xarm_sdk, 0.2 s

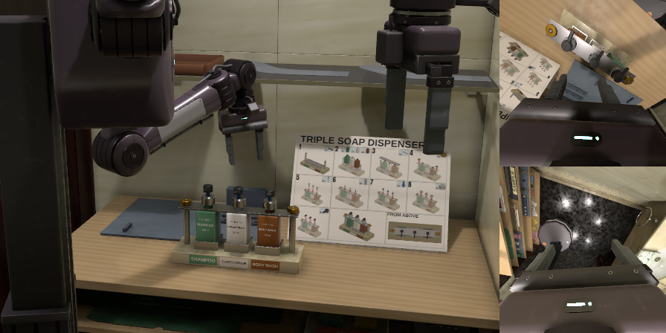R 389 -470 538, 0 0 -100, 0 -100 0, 110. L 331 423 267, 10 8 -99, -99 -9 -11, 60. Base. Camera 80 -1221 721, 15 95 -28, 99 -15 1
right.set_servo_cartesian([388.8, -470.0, 538.2, -179.9, 0.2, 0.1])
right.set_gripper_position(850)
left.set_servo_cartesian([331.0, 422.5, 267.1, -173.9, 4.0, -84.7])
left.set_gripper_position(466)
base.move(0.0, 0.0, 0.0)

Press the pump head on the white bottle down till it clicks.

right.set_servo_cartesian([389.0, -469.8, 538.1, -179.9, 0.2, 0.1])
left.set_servo_cartesian([350.5, 437.7, 280.7, -166.7, 8.1, -83.9])
base.move(-0.2, 0.1, 0.0)
